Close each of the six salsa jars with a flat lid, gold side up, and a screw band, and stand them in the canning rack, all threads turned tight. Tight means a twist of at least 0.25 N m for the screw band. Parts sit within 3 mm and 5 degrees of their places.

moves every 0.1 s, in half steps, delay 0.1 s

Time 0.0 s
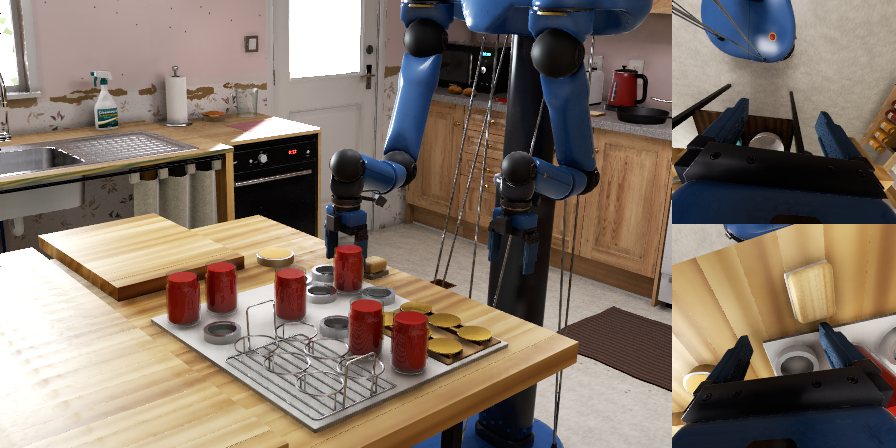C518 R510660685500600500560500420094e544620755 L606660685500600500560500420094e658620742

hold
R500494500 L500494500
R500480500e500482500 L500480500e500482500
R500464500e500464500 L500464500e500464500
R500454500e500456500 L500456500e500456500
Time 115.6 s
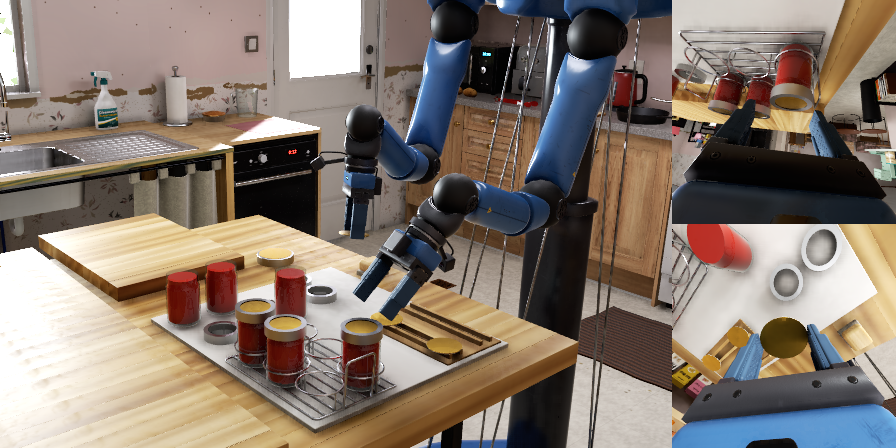C518 R512630645492599486483513598064e554608717 L519631554440573467548500412077e606607632

B532487522
B530487521
B528488520
B525489518
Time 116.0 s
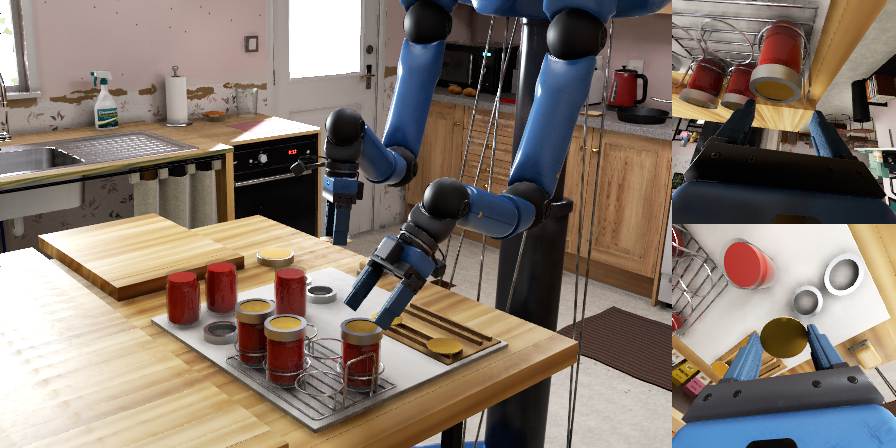C518 R503630635493599485477513596064e540608709 L515631545443573464553500416077e597607628

B522491515
B517493512
B512495508
B506497504
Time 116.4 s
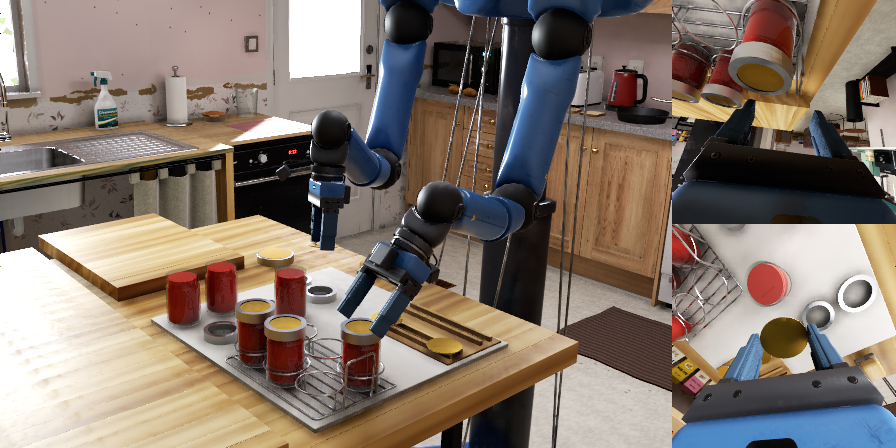C518 R497630628494599485472513595064e530608703 L513631538444573461557500418077e591607625

hold
hold
hold
hold
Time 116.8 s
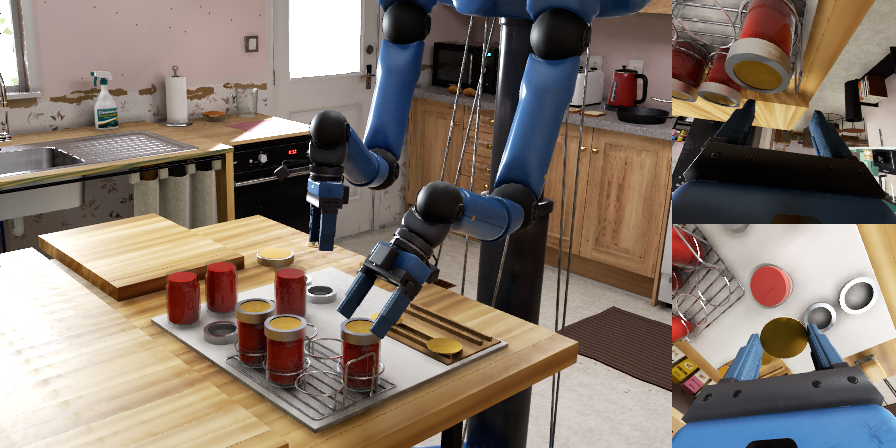C518 R497630628494599485472513595064e528608702 L514630538444573461557500418077e590607625

hold
hold
R498502497
R497504492
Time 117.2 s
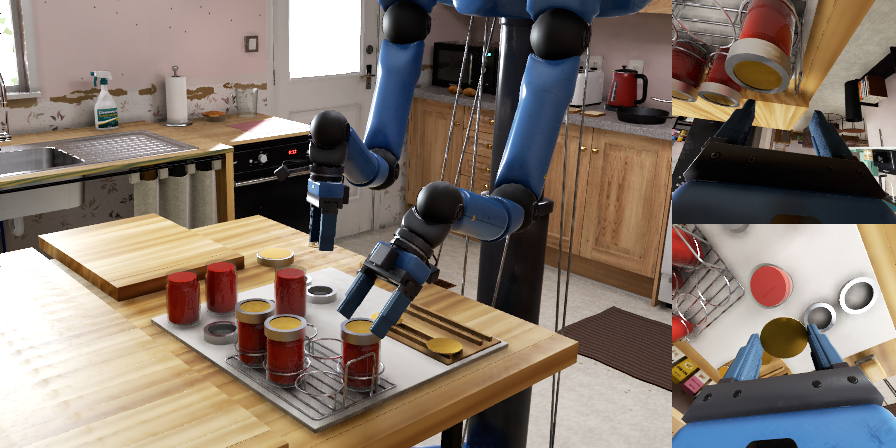C518 R497630627494599485472513595064e528607702 L513631538444573461557500418077e590607625

R494508485506500498500
R490512480511500495500
R489512478514500495500
R490512480514500495500
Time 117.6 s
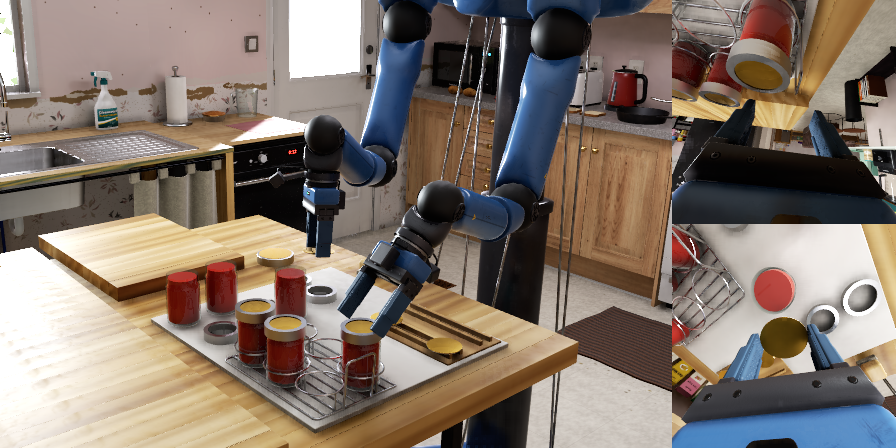C518 R495632624496599490472508596064e526605698 L514630538444573461557500418077e590607625

R493508488509500496500
R496502495
hold
R501498502500500500500
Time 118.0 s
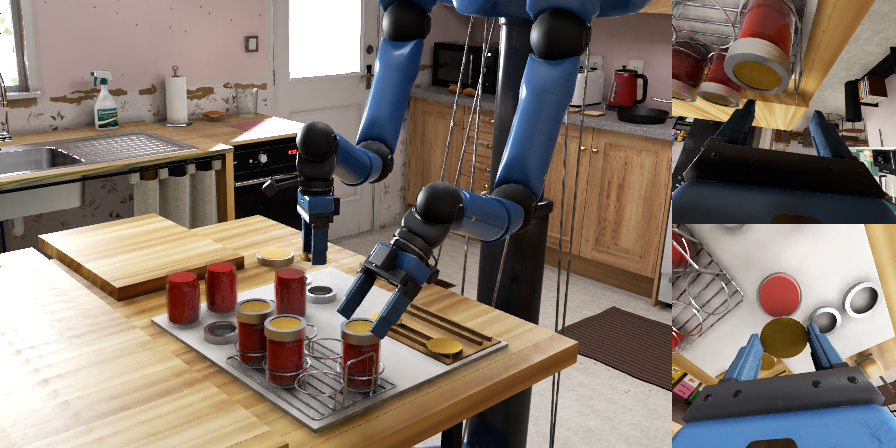C518 R494634621499600496472503596064e524601693 L513631538444573461557500418077e590607625

hold
hold
hold
hold
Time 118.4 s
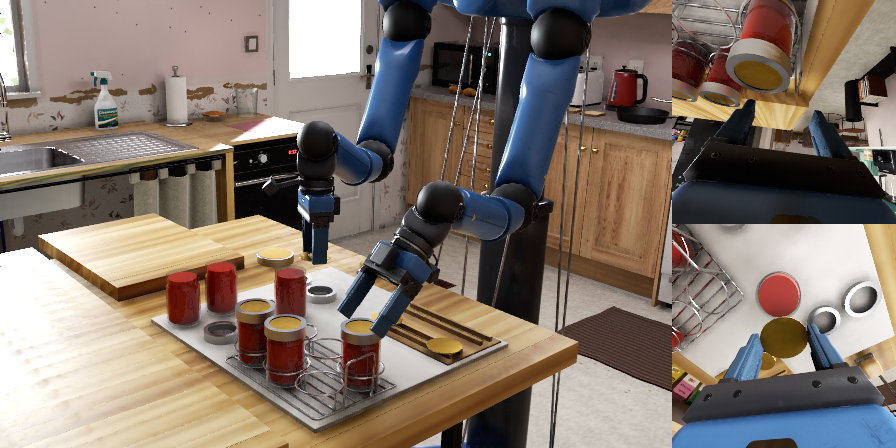C518 R494634621499600496472503596064e524601693 L514630538444573461557500418077e590607625

hold
R494500499
R483500497502500499500
R472502493
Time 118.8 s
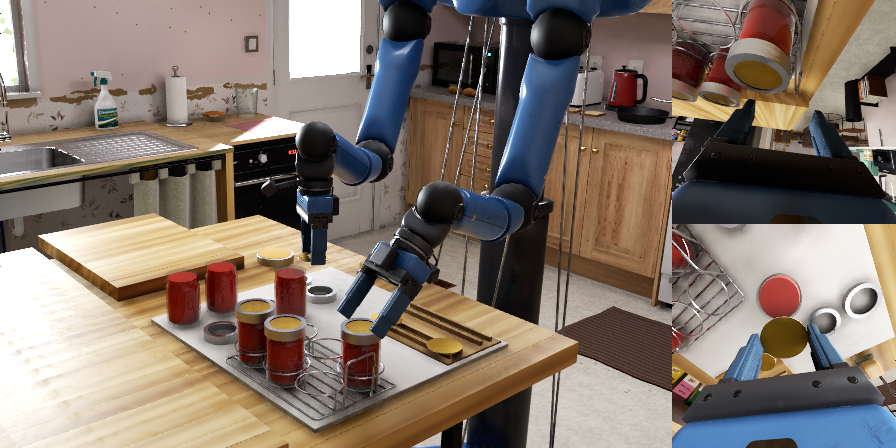C518 R493634621499600497472503596064e524601693 L514630538444573461557500418077e590607625

R463504490504500499500
R463506490
R466506490502500499500
R474512494
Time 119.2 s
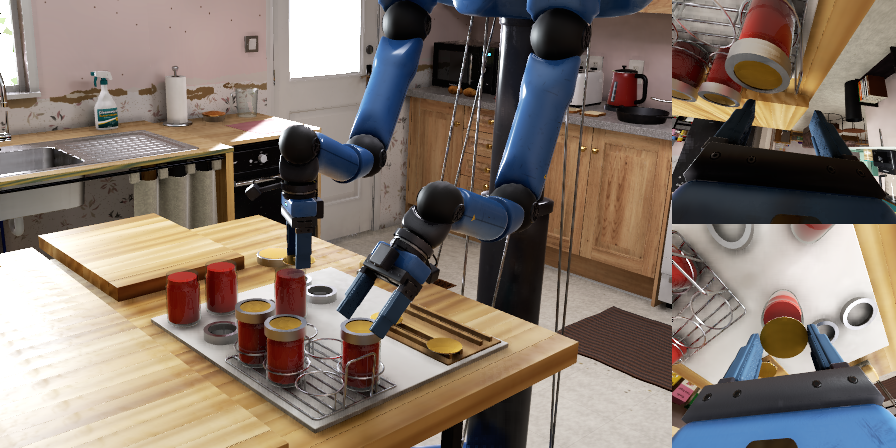C518 R485635619500600499472501596064e520597689 L513631538444573461557500418077e590607625

R485516496
R494514499501500502500
R498510501
R500506500
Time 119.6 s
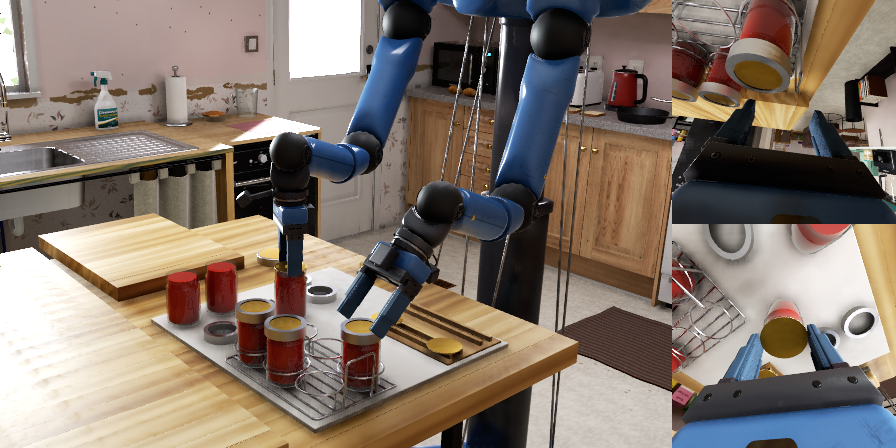C518 R482638618500600500472500596064e518595688 L513630538444573461557500418077e590607625

R500504500500500500510
hold
hold
hold
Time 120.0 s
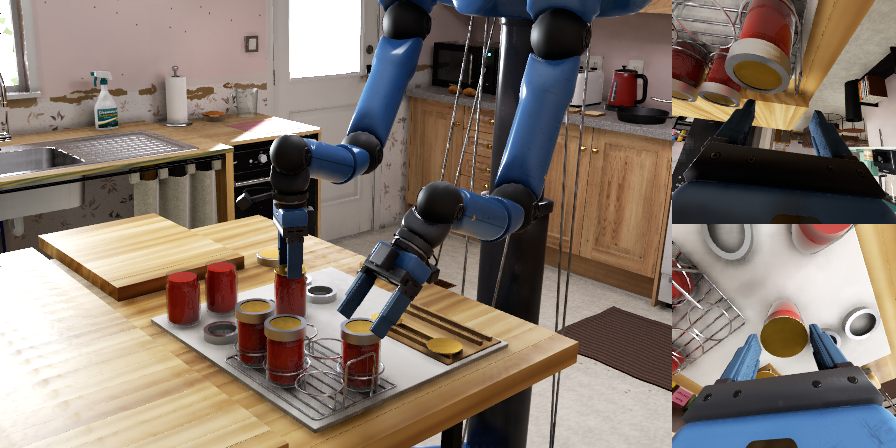C518 R482639618500600500472500596074e518595688 L513631538444573461557500418077e590607625

hold
R501494502
R501488502
R505478506494502502500
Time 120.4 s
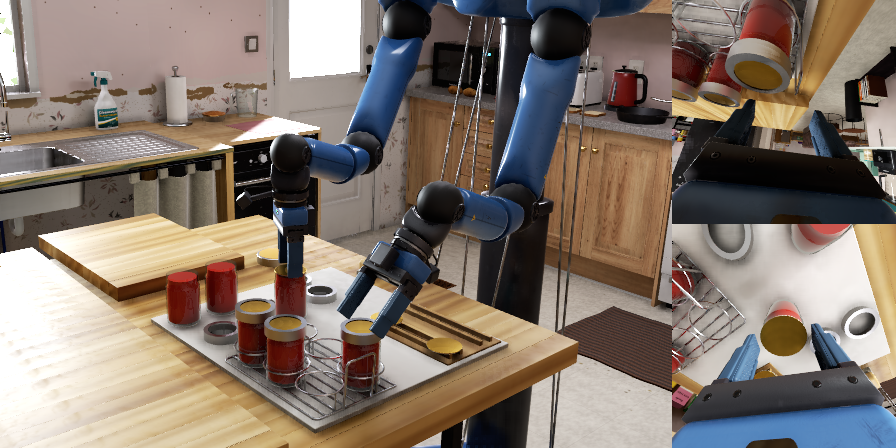C518 R482638618500600500472500596074e518595688 L514630538444573461557500418077e590607625

R509470516486506505507
R523474542483514507500
R537482565480524507500
R544498577487528502500
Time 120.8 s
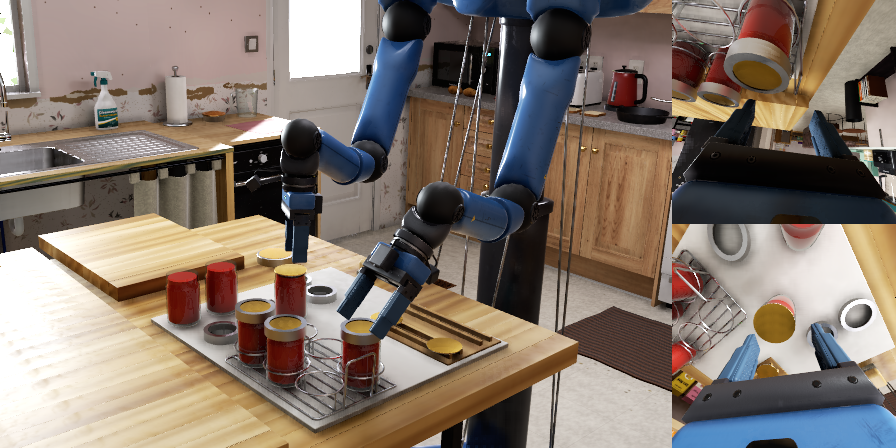C518 R486633624495599490480509598074e521601695 L513631538444573461557500418077e590607625

R544516577494528499500
R536542563499528496500
R527564547502526493500
R518574531510524493500
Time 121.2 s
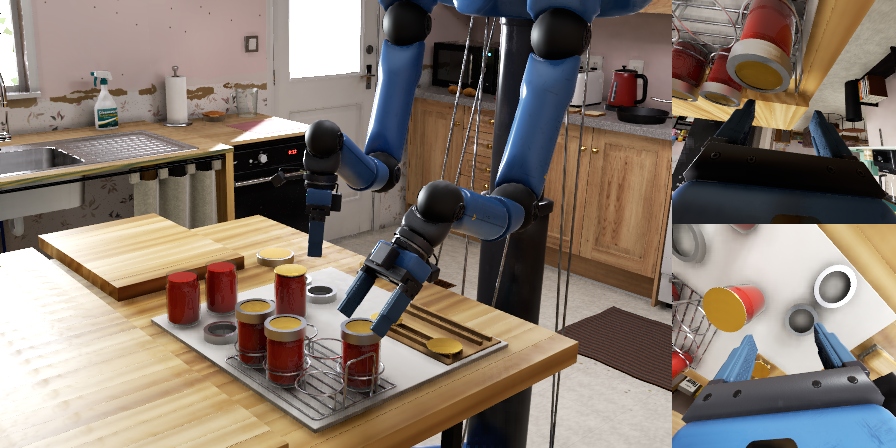C518 R494638640493599486501514599081e530612712 L514630538444573461557500418077e590607625

R511572519516520491500
R507556510516510491500
R502540506512504493500
R501522504509502496500
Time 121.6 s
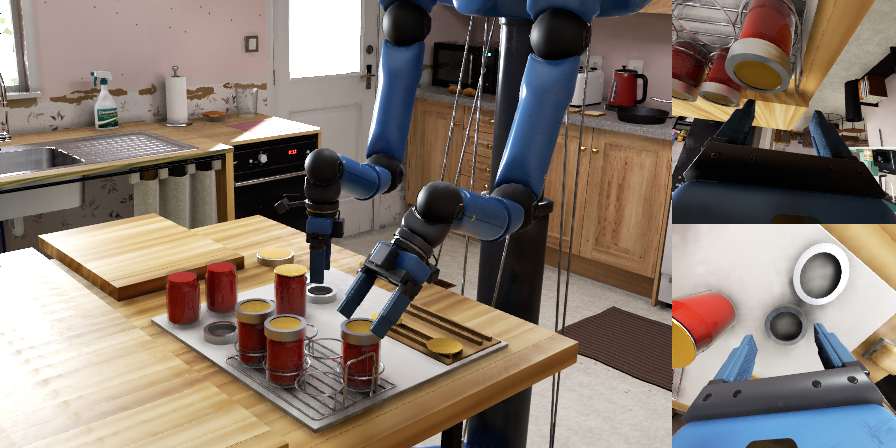C518 R496652643498600497513503599081e532613715 L513631538444573461557500418077e590607625

R502510503
hold
hold
hold
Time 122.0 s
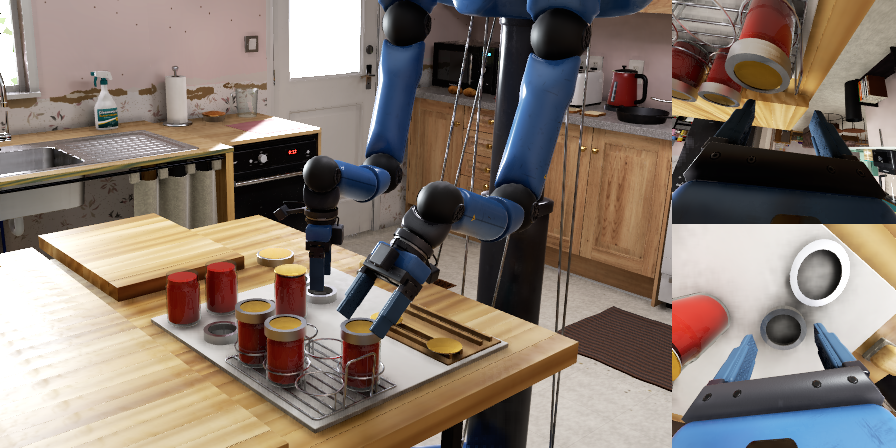C518 R497655644500600500514500599081e531613714 L513631538444573461557500418077e590607625

R500510500
R500520500
R500526500
R500528500
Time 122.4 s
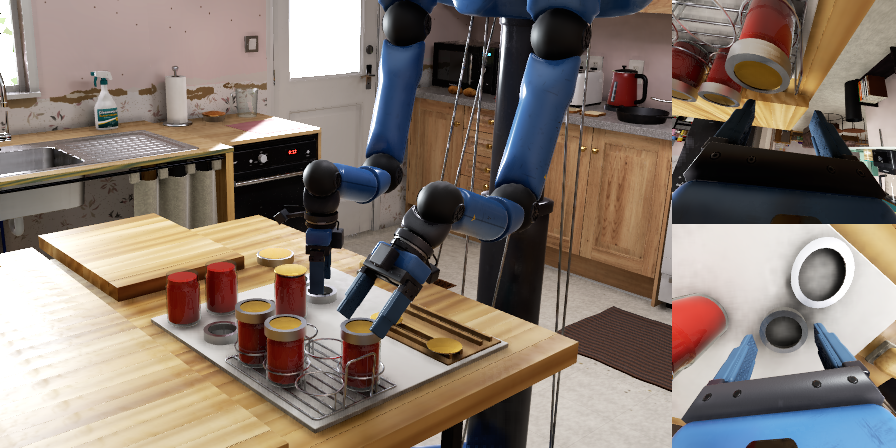C518 R497658644500600500514500599081e531613714 L514631538444573461557500418077e590607625

R500524500
R501518502
R501512502
R501506502500500500483
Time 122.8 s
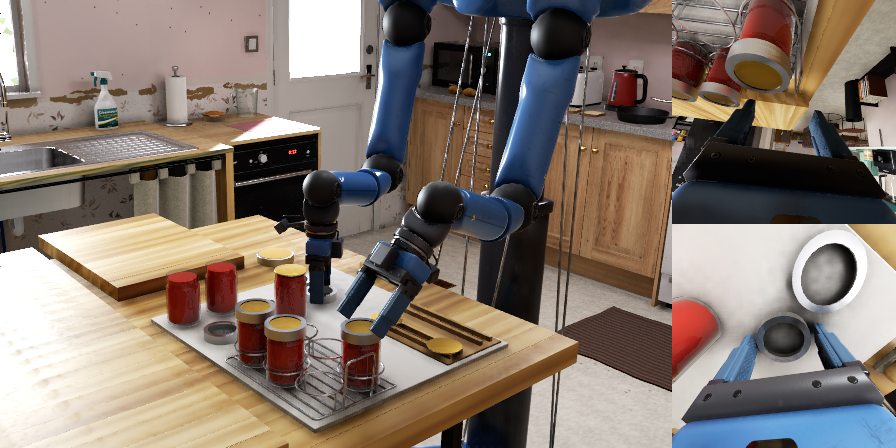C518 R497663644500600500514500599081e531613715 L513630538444573461557500418077e590607625

hold
hold
hold
hold
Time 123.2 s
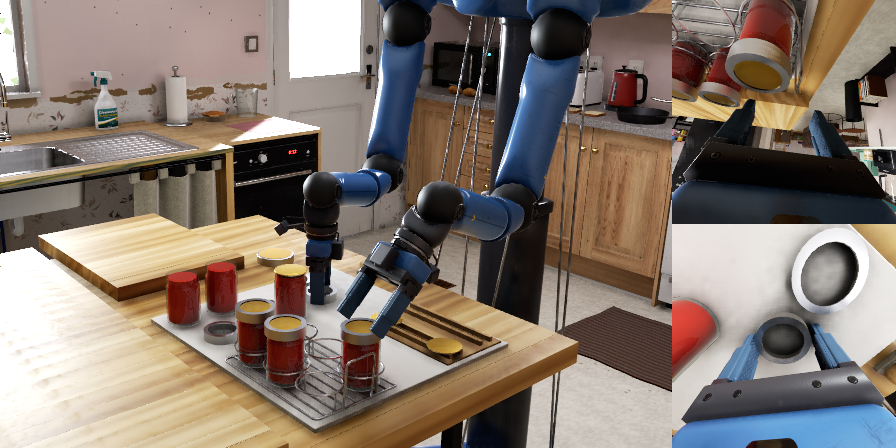C518 R497663644500600500514500599070e532613715 L514631538444573461557500418077e590607625

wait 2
R500494500
R499484498500498500500
R498462497494488502500
R496438495489476505500
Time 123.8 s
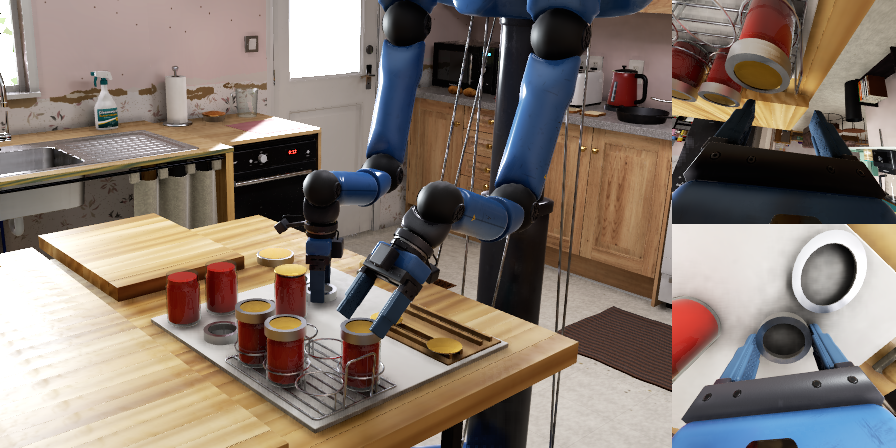C518 R496662644500600500513500599069e531613715 L513630538444573461557500418077e590607625

R496420491487458509500
R493410483487442512500
R486412473492434513500
R480420463497434512500
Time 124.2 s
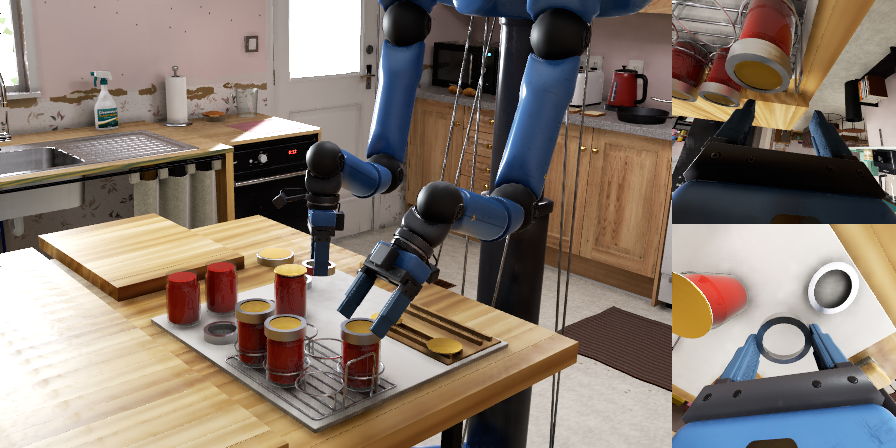C518 R495645641495599489482510598069e532613715 L514630538444573461557500418077e590607625

R471440447501438509500
R467462438505442506500
R467484438508450504500
R469502444512460499500
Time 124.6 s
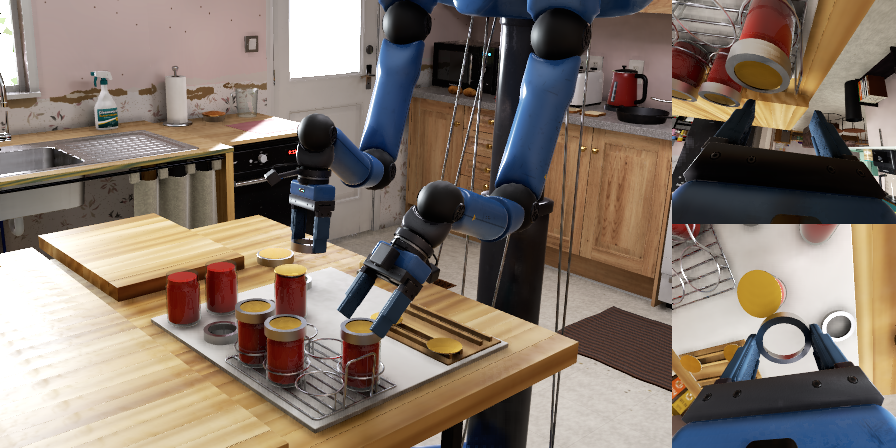C518 R490632630494599487438506578069e525607703 L514630538444573461557500418077e590607625

R477510458516476495500
R486510473517492493500
R493506488511498495500
R496500495
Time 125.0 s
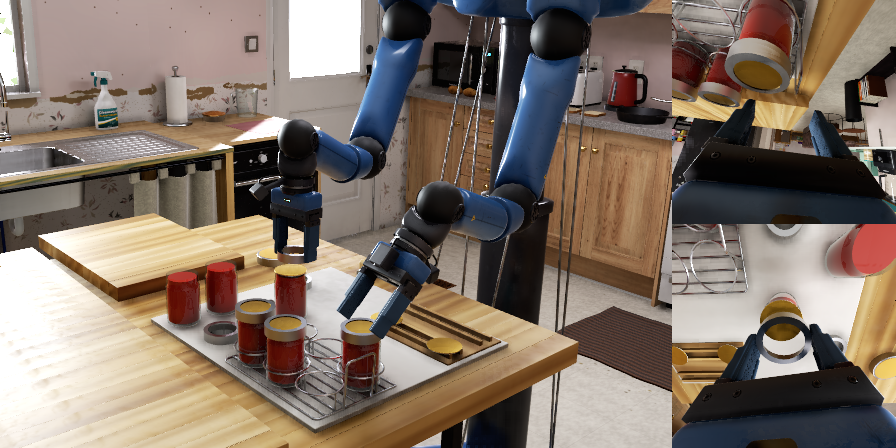C518 R484633621499600498424500565069e519597691 L513631538444573461557500418077e590607625

R499498498502500499500
R500500500
hold
hold
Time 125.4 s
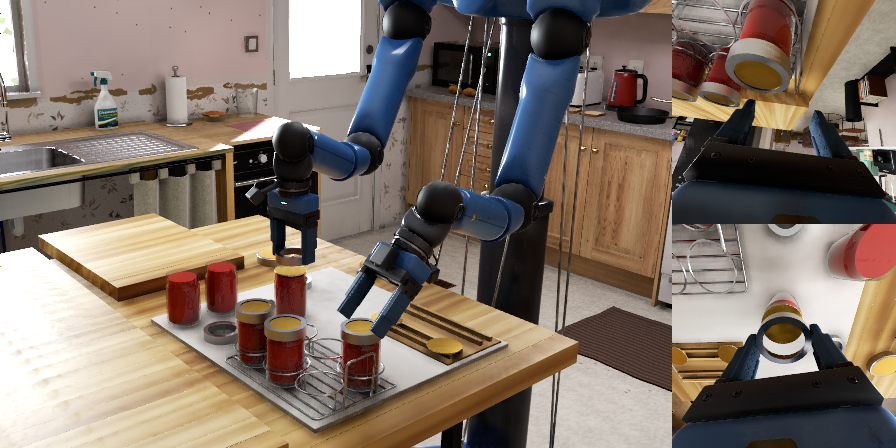C518 R484633620500600500424500565069e518596689 L514630538444573461557500418077e590607625

hold
R498500497
R495502494
R495506494
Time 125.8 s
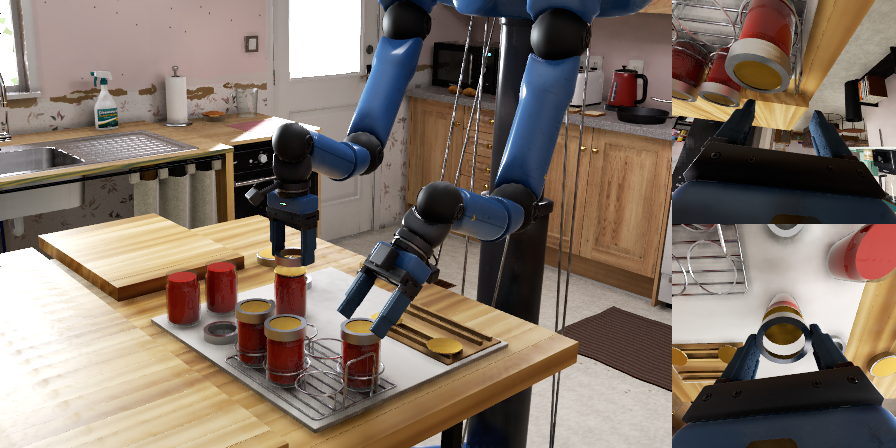C518 R483634619500600500424500565069e518595689 L514631538444573461557500418077e590607625

R495510494
R496514495
R499516498498500501500
R500516503
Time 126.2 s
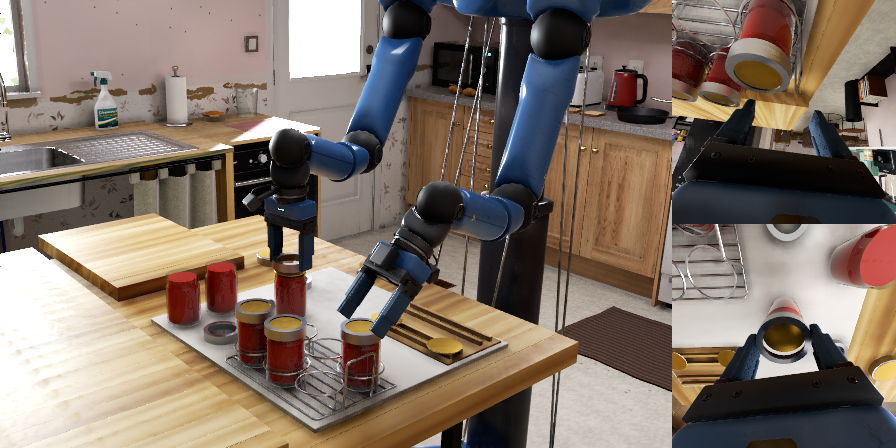C518 R482636618500600500424500565069e517594688 L513631538444573461557500418077e590607625

R501512502
R500506500
hold
R501500502
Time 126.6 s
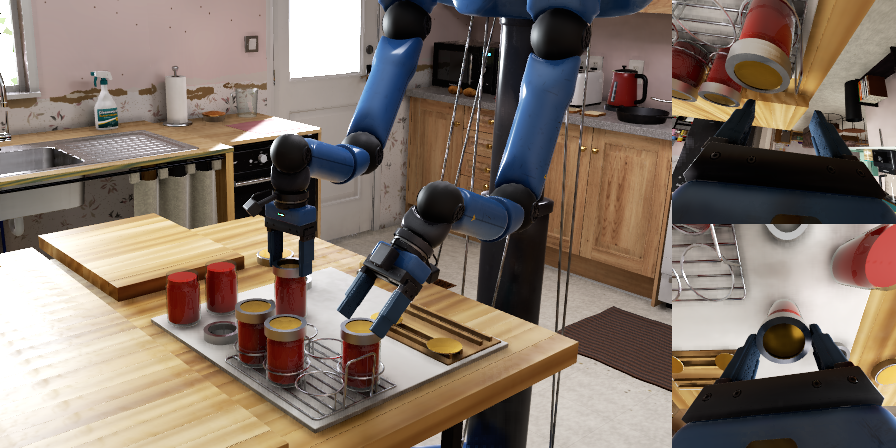C518 R482639618500600500424500565069e518595688 L513631538444573461557500418077e590607625

R501500502
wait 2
R500504500
R500508500500504500500
R500506500500518500500
R500506500500538500500
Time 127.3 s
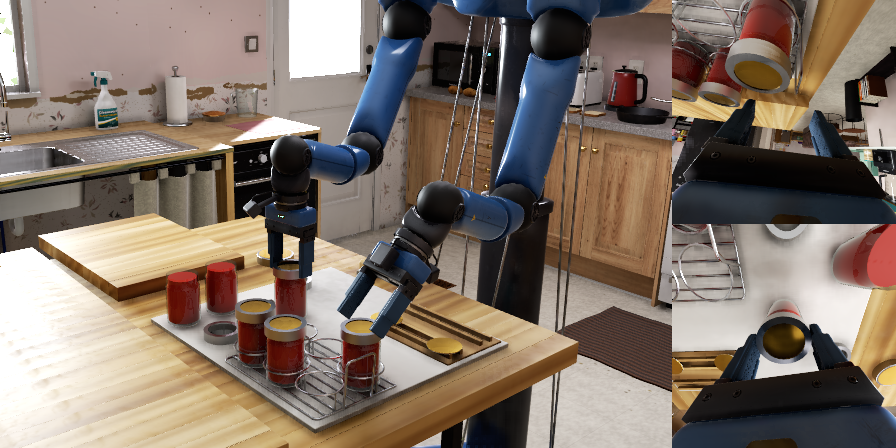C518 R482640618500600500425500566069e518595689 L514630538444573461557500418077e590607625

R500506500500570500500
R500506500500598500500
R500506500500610500500
R500506500500612500500
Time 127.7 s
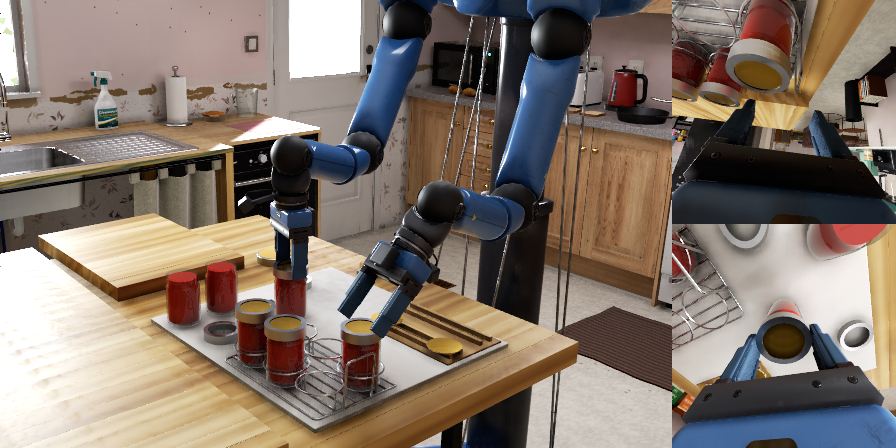C518 R482640618500600500465500594069e518595689 L514630538444573461557500418077e590607625

R500506500500612500500
R500506500500612500500
R500506500500612500500
R500506500500614500500
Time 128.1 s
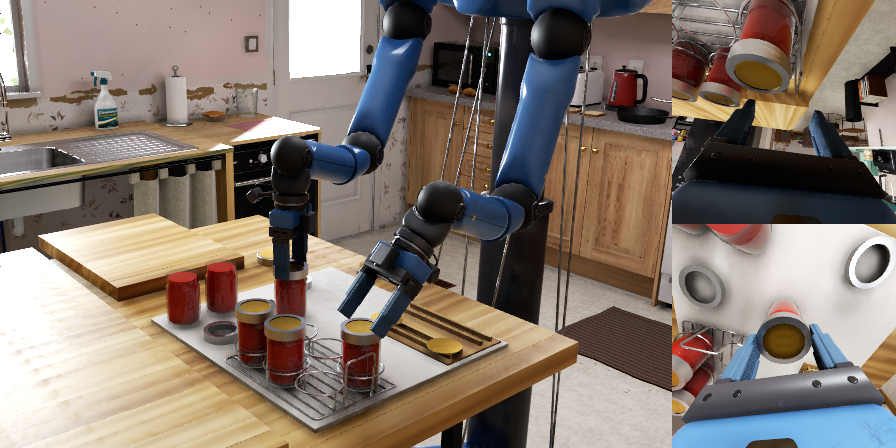C518 R482640618500600500547500588069e518595688 L514630538444573461557500418077e590607625

R500506500500612500500
R500506500500612500500
R500506500500614500500
R500506500500614500500
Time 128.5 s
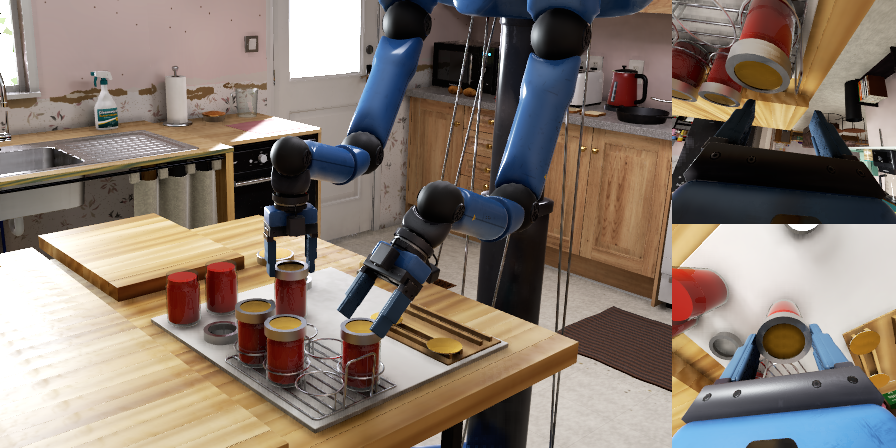C518 R482640618500600500597500523069e518595688 L514630538444573461557500418077e590607625

R500506500500612500500
R500506500500612500500
R500506500500612500500
R501506502500612500500
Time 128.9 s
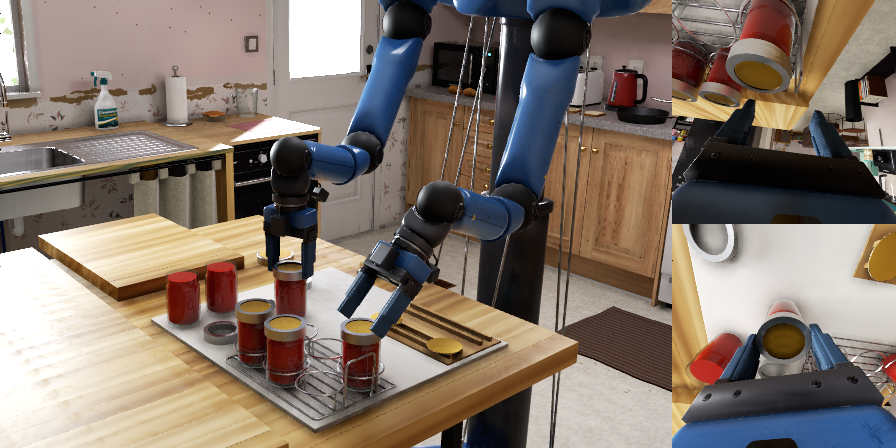C518 R482640618500600500581500441069e518595688 L514630538444573461557500418077e590607625

R501506502500612500500
R500506500500614500500
R500506500500612500500
R500506500500612500500
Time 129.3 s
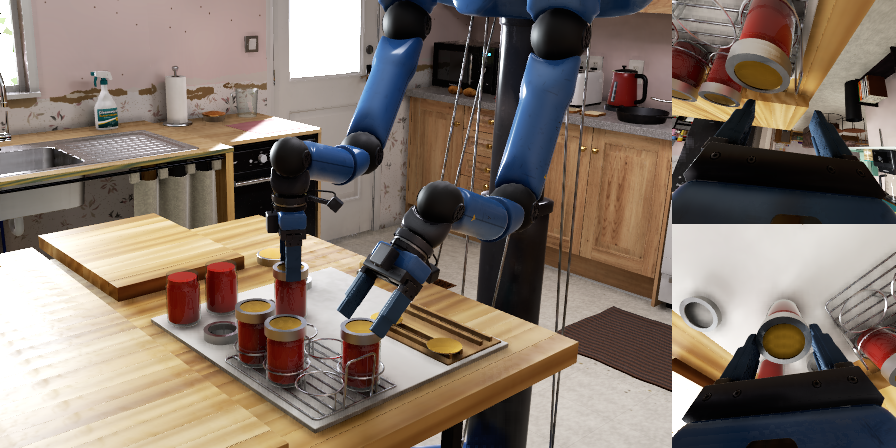C518 R482640618500600500509500400069e518595688 L514630538444573461557500418077e590607625

R500506500500612500500
R500506500500612500500
R500506500500614500500
R500506500500612500500
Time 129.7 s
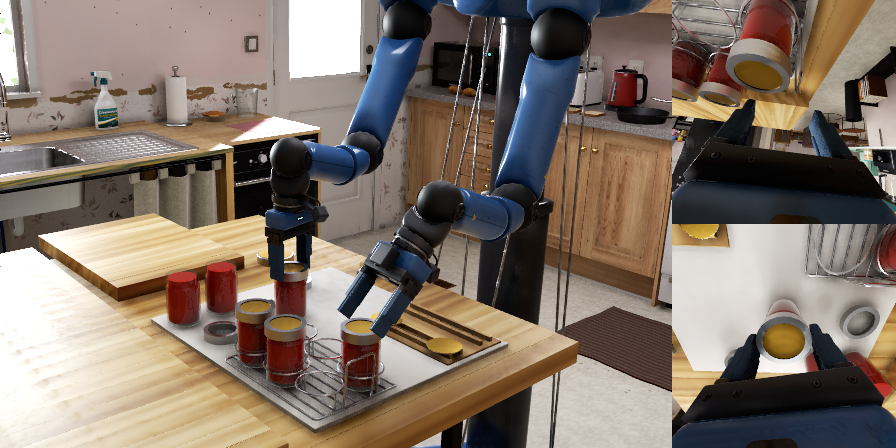C518 R482641618500600500431500427069e518595689 L514630538444573461557500418077e590607625

R500506500500610500500
R500506500500604500500
R500506500500578500500
R500506500500546500514
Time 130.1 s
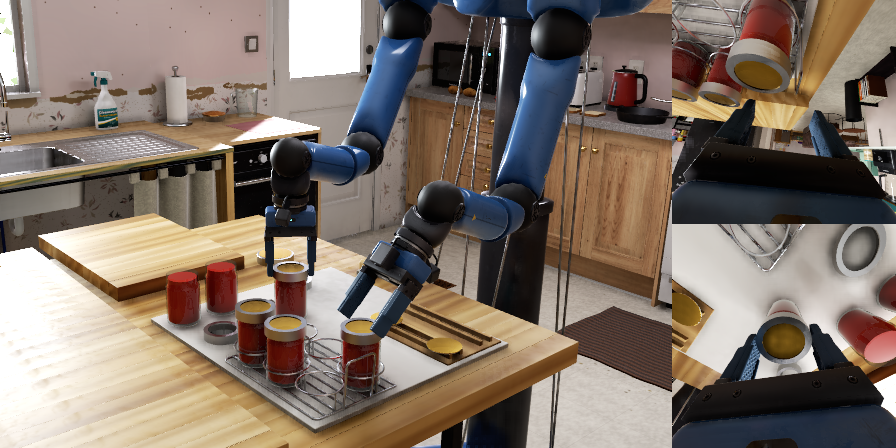C518 R482641618500600500400500501069e518595689 L514630538444573461557500418077e590607625

R500506500500522500500
hold
hold
hold
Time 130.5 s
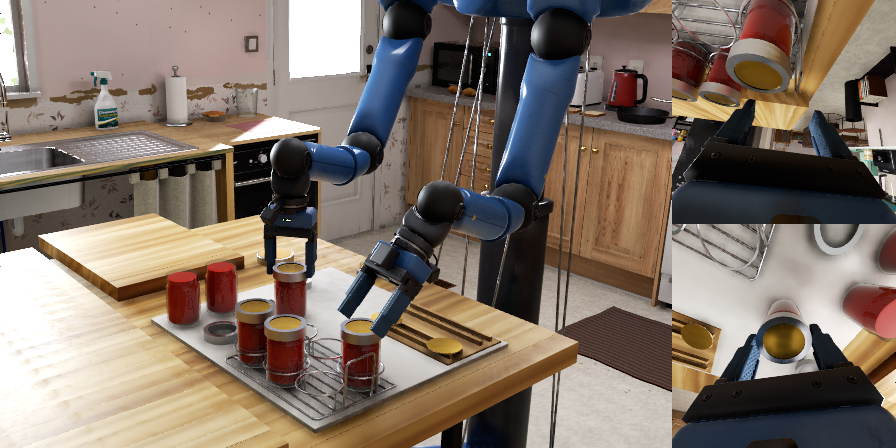C518 R482641618500600500402500522069e518595689 L514630538444573461557500418077e590607625

hold
R501496502
R501488502500494500500 L502494503
R500480500500484500500 L503490508
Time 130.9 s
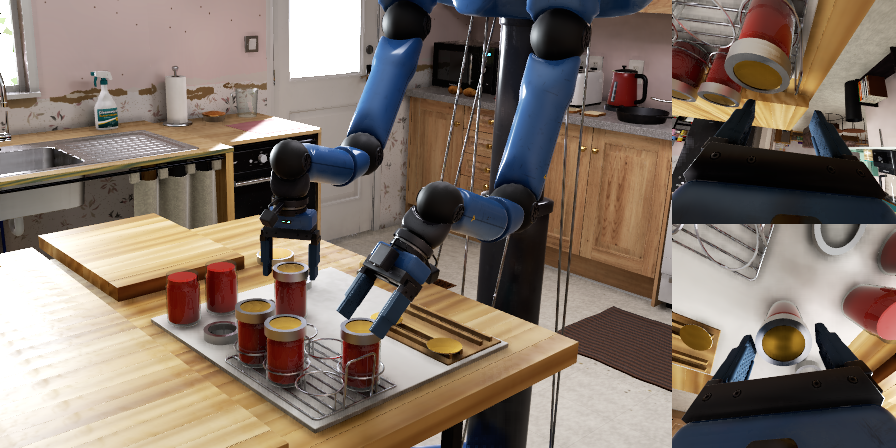C518 R482642618500600500402500522083e518596689 L513631538444573461557500418077e590607625

R500476500500462500500 L506488525500502500500
R500478500500438500500 L509488546500508500500
R500486500500414500500 L513494575498518501500
R500492500500398500500 L517506599500526503500
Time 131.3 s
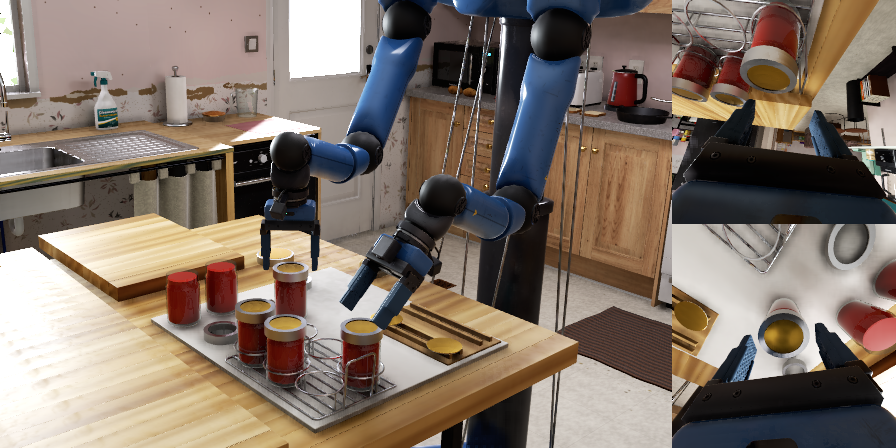C518 R482637618500600500400500493083e518595688 L515628543443573462555500417077e592609628

R501494502500390500500 L517514609500530503500
R501496502500388500500 L511518611498532504500
R500500500500388500500 L498522613498532504500
R500500500500388500500 L485524612500532503500
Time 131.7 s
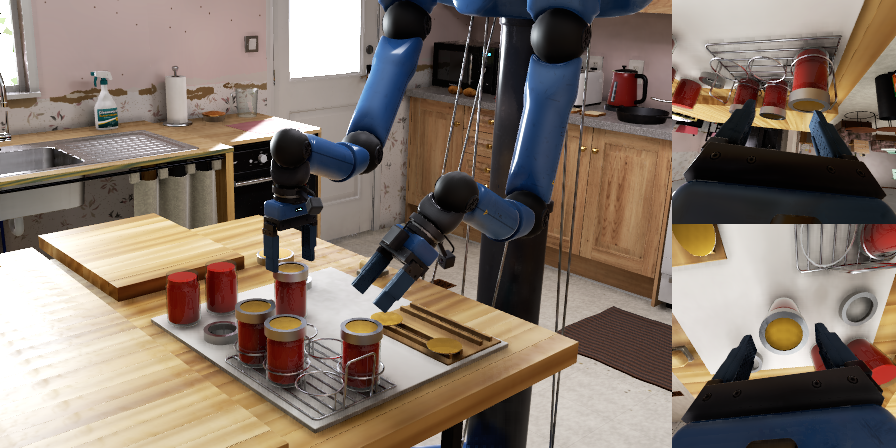C518 R482636618500600500437500423083e517595688 L518631566435572474536500407077e601616642

R500500500500388500500 L474522610501532504500
R500500500500388500500 L468522610501534504500
R500500500500388500500 L463522606500532503500
R500500500500388500500 L457520601500530503500
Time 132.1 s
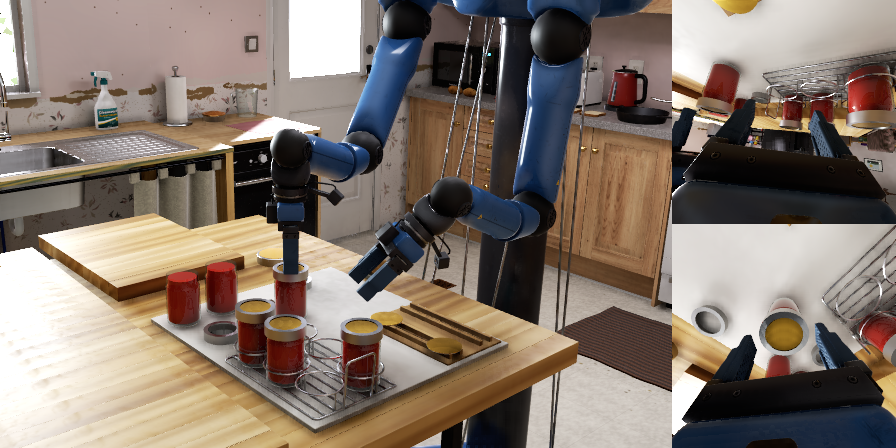C518 R482636618500600500517500401083e518595688 L513636591429570491513500401077e607618652

R500500500500388500500 L459518589502524503500
R500500500500388500500 L462516577501518502500
R500500500500388500500 L469514560
R500500500500388500500 L478508541
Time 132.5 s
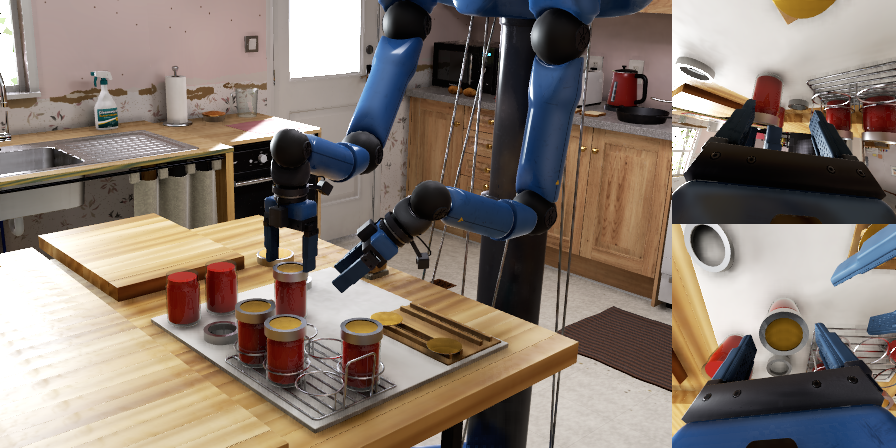C518 R482636618500600500586500449083e517595688 L504640611427569504494500400077e609618656

R501498502500388500500 L488504524501502502500
R501498502500388500500 L494502509
R500500500500388500500
R500500500500388500500
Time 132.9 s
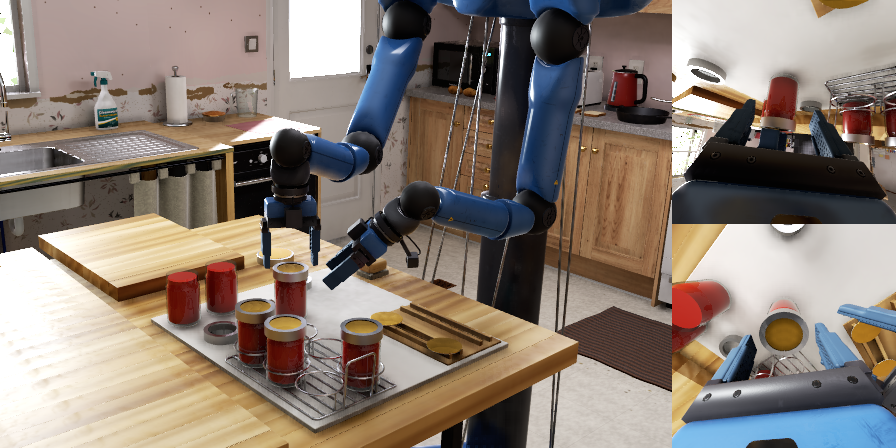C518 R482636618500600500595500532083e517595688 L501641617427568505493500400077e609618657

R500498500500388500500 L500498500
R500500500500388500500
R500500500500394500500
R500498500500404500500
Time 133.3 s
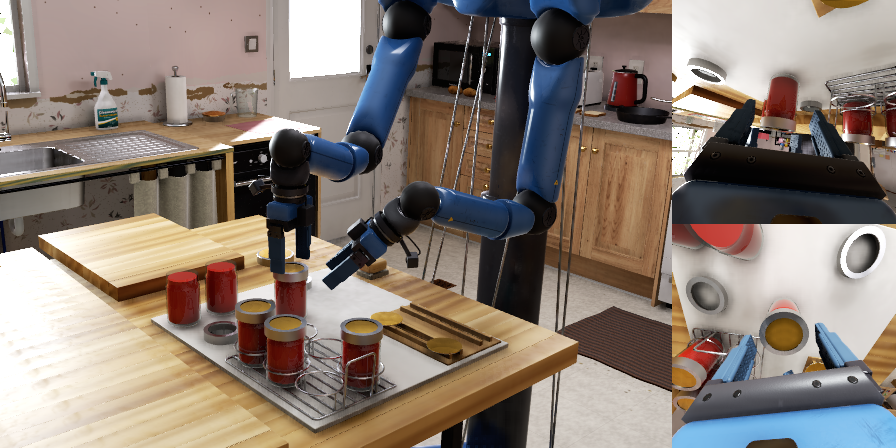C518 R482636618500600500538500593083e517595688 L501641617427568505493500400077e609618657

R501498502498430501500
R501500502498460501500
R500500500500484500500
hold
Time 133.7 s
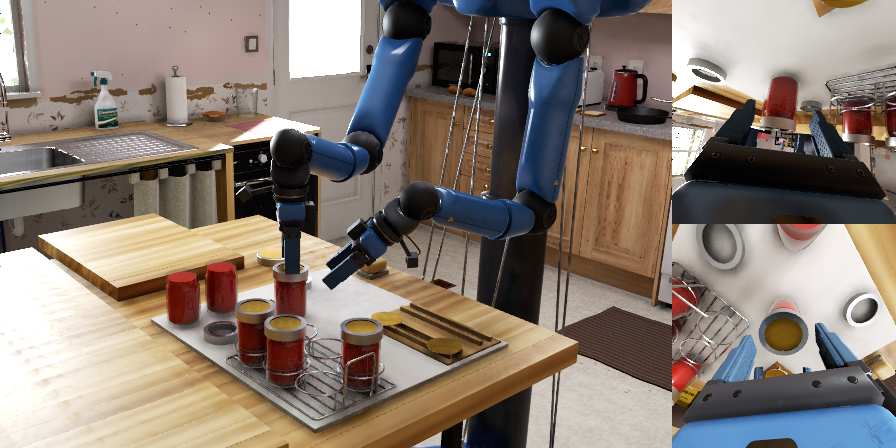C518 R482636618500600500484500599083e517595688 L501641617427568505493500400077e609618657

hold
hold
R500506500
R500512500
R500514500
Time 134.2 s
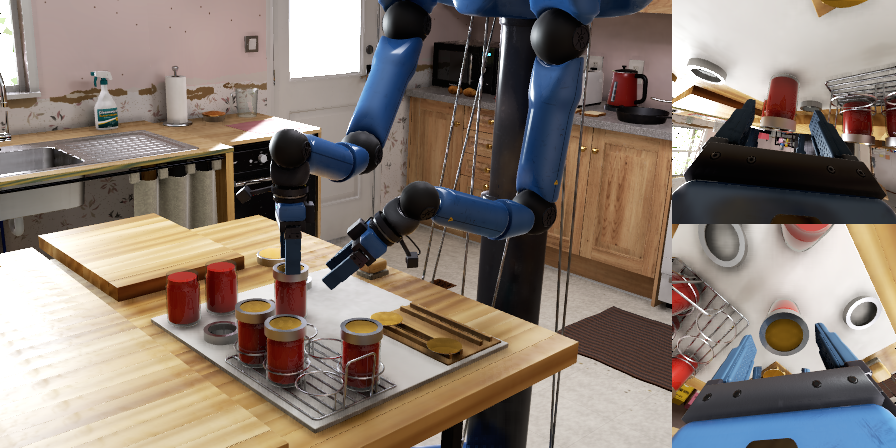C518 R482637618500600500484500599083e517595688 L501641617427568505493500400077e609618657

R500510500500500500477
hold
hold
hold
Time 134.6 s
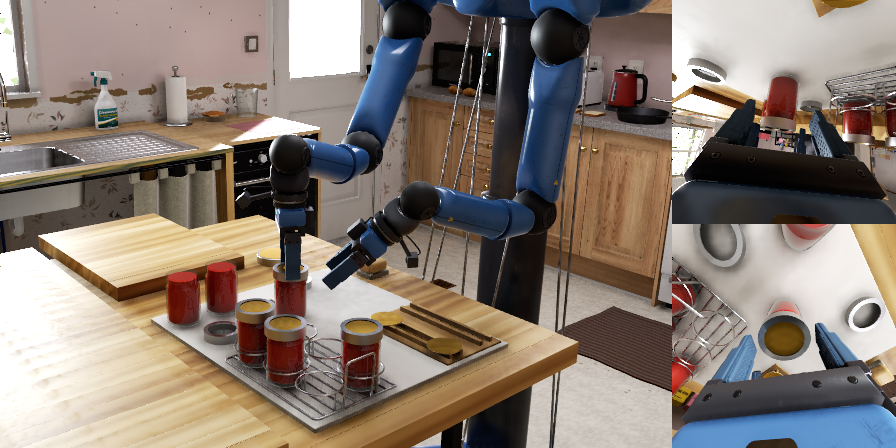C518 R482639618500600500484500599083e517595688 L501641617427568505493500400077e609618657

R501500502
hold
R502502499500502500500
R502504499500518500500
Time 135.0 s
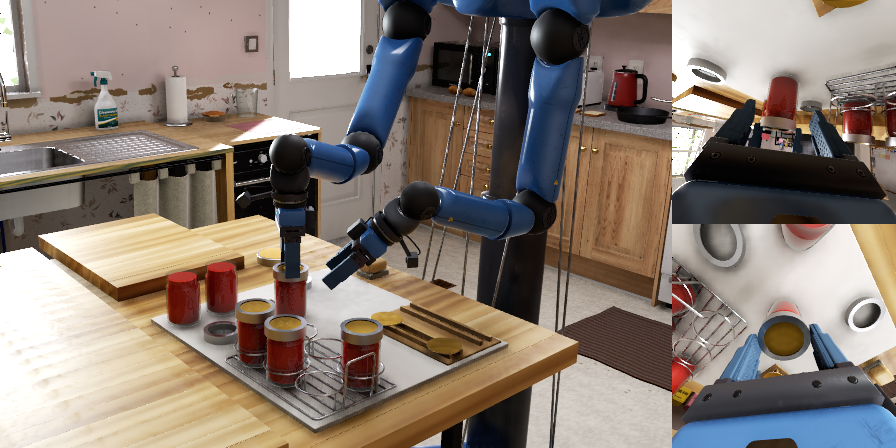C518 R482639618500600500484500599069e517595688 L501641617427568505493500400077e609618657

R502506499500538500500
R500506500500570500500
R502506499500596500500
R502508499500608500500
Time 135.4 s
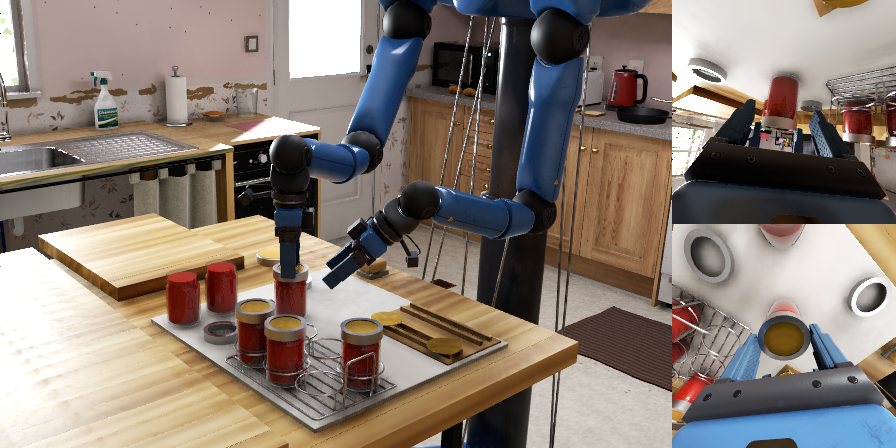C518 R482639618500600500514500599069e517595688 L501641617427568505493500400077e609618657

R502508499500610500500
R502508499500610500500
R502506499500612500500 L499502498
R500506497500612500500 L492510499
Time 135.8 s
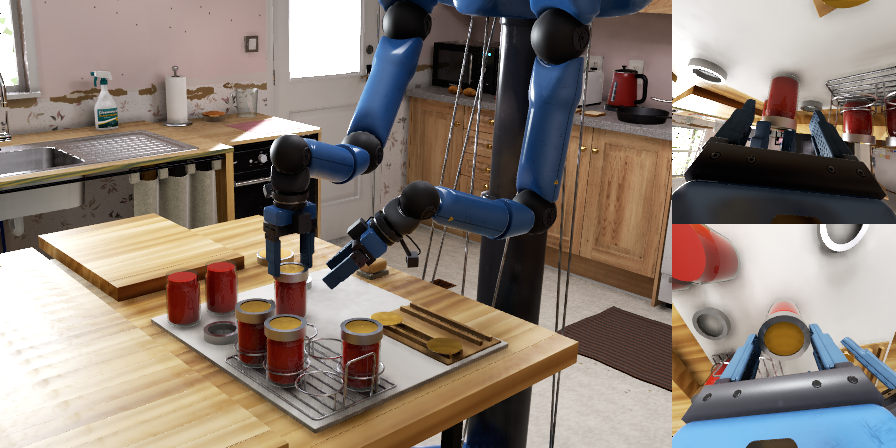C518 R482639618500600500582500558069e518595688 L501641617427568505493500400077e609618657

R500506497500610500500 L480520500
R499506498500610500500 L461532501
R499506498500612500500 L444542501
R499506498500612500500 L438540503
